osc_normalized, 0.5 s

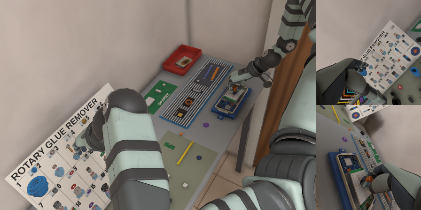R 368 -337 47, 11 -1 -99, 92 37 10, 0, tips 13 35 104, 20 48 105, 5 44 104, -8 36 47. L 468 293 330, 0 0 -100, -100 0 0, 81, tips 13 10 103, 18 -89 104, 3 -89 105, -11 -90 102. Base. Camera 90 513 879, 45 -54 -71, -83 -54 -11

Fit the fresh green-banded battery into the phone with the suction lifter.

[-0.003, 0.002, -0.055, 0.008, 0.021, 0.084, 0.99, 0.000, 0.000, 0.000, 0.000, 0.000, 0.000, 0.000, 0.000, 0.000, 0.000, 0.000, 0.000, 0.000, 0.000, 0.000, 0.000, 0.000, 0.000, -1.00, 0.000, 0.000, 0.000, 0.000, 0.000, 0.000, 0.000, 0.000, 0.000, 0.000, 0.000, 0.000, 0.000, 0.000, 0.000]
